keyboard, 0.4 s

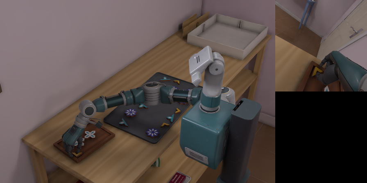R -295 1218 1233, -2 100 -1, -69 -2 -72, 12, tips 15 28 124, 15 66 125, 6 44 73, -10 41 64, -21 39 59. Base. Camera 2091, 0 58 82, 100 0 0

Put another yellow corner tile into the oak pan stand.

> a1 r1 s11 x1 middle 0 0 1 ring 0 -1 2
